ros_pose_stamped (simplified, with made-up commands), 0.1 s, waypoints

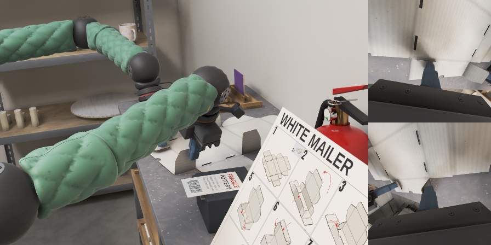R 794 -251 853, -12 40 -91, 26 -87 -42, 0. L 740 -77 821, 10 -36 -93, 27 -89 37, 0. Base. Camera 601 -1273 1331, 16 92 -36, 98 -19 -7
right_pose: {position: {x: 0.7936, y: -0.2511, z: 0.8532}, orientation: {x: -0.966, y: -0.144, z: 0.032, w: 0.214}}
right_gripper: {position: 0.0000}
left_pose: {position: {x: 0.7402, y: -0.0768, z: 0.8212}, orientation: {x: 0.972, y: 0.142, z: 0.025, w: 0.188}}
left_gripper: {position: 0.0000}
base: {forward: 0.0000, left: 0.0000, turn_left: 0.000}

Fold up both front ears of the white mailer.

right_pose: {position: {x: 0.7810, y: -0.2100, z: 0.8425}, orientation: {x: -0.968, y: -0.145, z: 0.031, w: 0.200}}
left_pose: {position: {x: 0.7402, y: -0.0771, z: 0.8173}, orientation: {x: 0.971, y: 0.142, z: 0.025, w: 0.188}}
left_gripper: {position: 0.0004}
base: {forward: 0.0000, left: -0.0001, turn_left: 0.000}
